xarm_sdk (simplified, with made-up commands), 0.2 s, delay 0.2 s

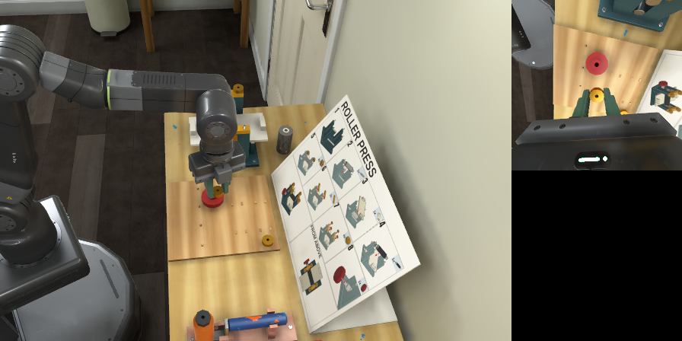R 487 -281 104, -1 0 -100, 99 -12 -1, 25. Base. Camera 198 -833 937, 37 52 -77, 85 -52 5
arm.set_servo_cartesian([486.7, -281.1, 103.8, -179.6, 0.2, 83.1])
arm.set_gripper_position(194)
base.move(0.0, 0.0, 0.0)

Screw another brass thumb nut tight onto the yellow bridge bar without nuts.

arm.set_servo_cartesian([544.4, -232.5, 138.6, -179.8, -0.1, 122.7])
arm.set_gripper_position(3)
base.move(-0.1, 0.0, 0.0)
